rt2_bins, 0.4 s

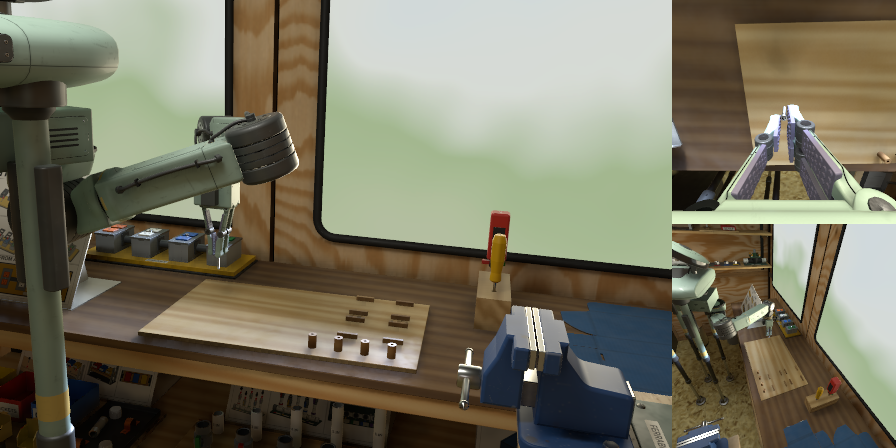R 591 -23 135, 0 0 -100, 30 -95 0, 8. Base. Camera -422 -911 529, 84 49 -24, 52 -86 4

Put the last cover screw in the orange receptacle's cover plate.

0 146 201 132 128 128 128 255 128 128 128
